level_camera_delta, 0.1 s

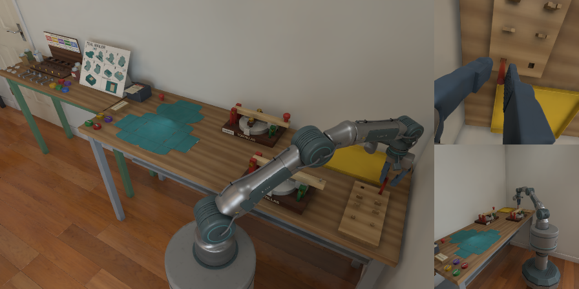R 649 882 870, 0 100 0, -79 0 61, 23. Base. Camera 987, -1 62 78, 100 2 0

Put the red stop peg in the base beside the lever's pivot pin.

R500500500500500500477 B500500500
